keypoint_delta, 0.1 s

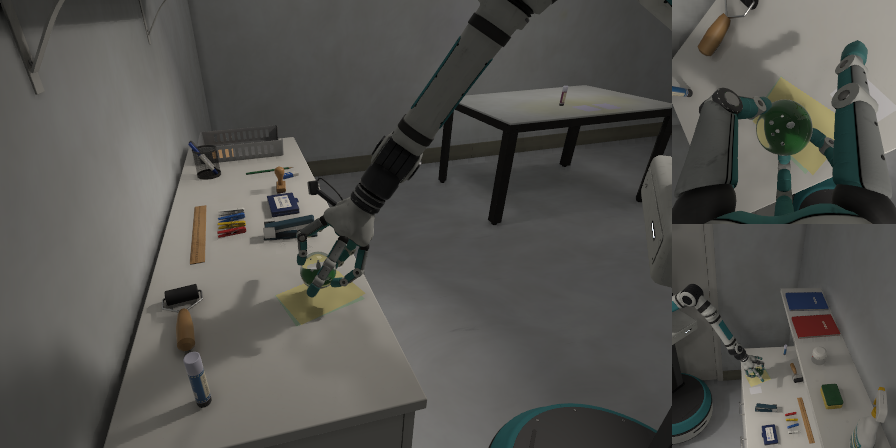R -46 440 633, -57 82 -9, 80 58 15, 62, tips 0 -37 146, 95 -31 143, 23 32 146, -24 33 146, -93 -30 143. Camera 1309, -2 48 88, 100 3 0

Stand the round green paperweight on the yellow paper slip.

R503521499513509500489492496t500518493i505499496m488485494r513483493l503501502
